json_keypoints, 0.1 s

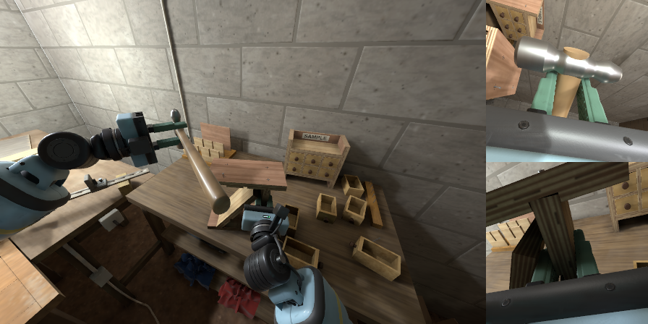R 551 -95 973, 99 -15 -1, -15 -98 -11, 18. L 589 116 1163, 45 -89 -3, 4 -1 100, 25. Base. Head -4 35. Camera 201 -7 1332, 82 -6 -57, -7 -100 0
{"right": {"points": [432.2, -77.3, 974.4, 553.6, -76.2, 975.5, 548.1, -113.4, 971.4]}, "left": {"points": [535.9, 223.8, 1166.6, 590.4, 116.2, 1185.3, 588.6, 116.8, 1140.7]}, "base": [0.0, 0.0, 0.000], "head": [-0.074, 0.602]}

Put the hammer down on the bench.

{"right": {"points": [431.8, -77.1, 974.7, 552.0, -84.5, 974.7, 549.1, -104.2, 972.4]}, "left": {"points": [529.6, 240.3, 1169.4, 599.3, 142.4, 1177.3, 598.7, 142.3, 1157.3]}, "base": [-0.1, 0.0, 0.000], "head": [-0.071, 0.602]}
